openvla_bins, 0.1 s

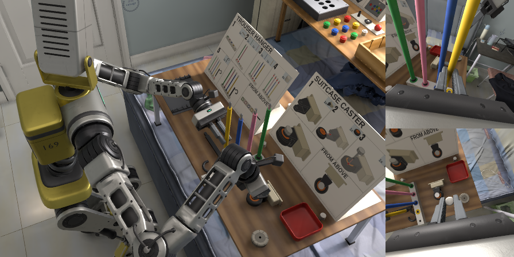R 197 168 1081, 44 45 77, 34 72 -61, 19. L 108 35 1275, 54 80 -27, -82 43 -36, 13. Base. Camera 1455, 0 -65 -76

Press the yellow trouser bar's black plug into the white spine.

128 128 128 128 128 128 1 126 136 125 127 128 128 0 128 128 128
